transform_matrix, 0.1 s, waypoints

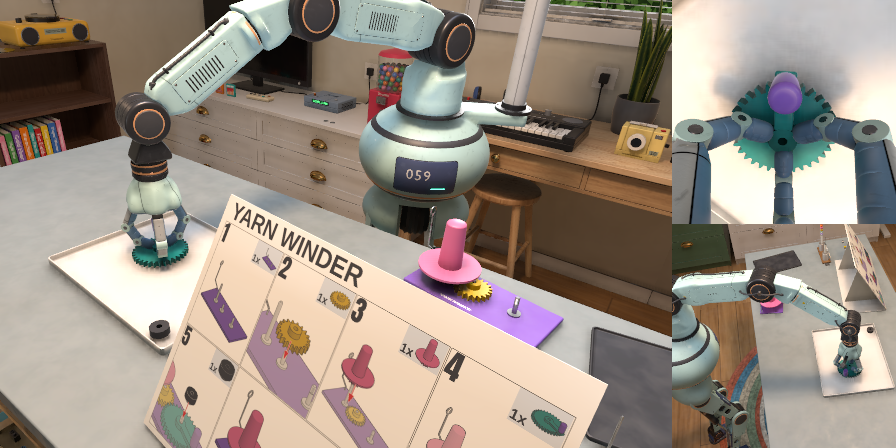R 445 -505 18, 0 0 -100, 1 100 0, 21, tips 0 -20 132, 15 9 132, -16 9 132. Base. Camera 1210 -110 515, -88 -8 -47, -11 99 4
matrix: -1.000 0.008 0.003 0.445 0.008 1.000 -0.004 -0.505 -0.003 -0.004 -1.000 0.018; gripper: 0.021; thumb: 0.000 -0.020 0.132; index: 0.015 0.009 0.132; middle: -0.016 0.009 0.132
base: 0.000 0.000 0.000

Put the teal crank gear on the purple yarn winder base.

matrix: -0.993 0.121 0.004 0.449 0.121 0.993 -0.005 -0.480 -0.005 -0.004 -1.000 0.057; gripper: 0.006; thumb: 0.000 -0.013 0.128; index: 0.006 0.003 0.126; middle: -0.006 0.004 0.126
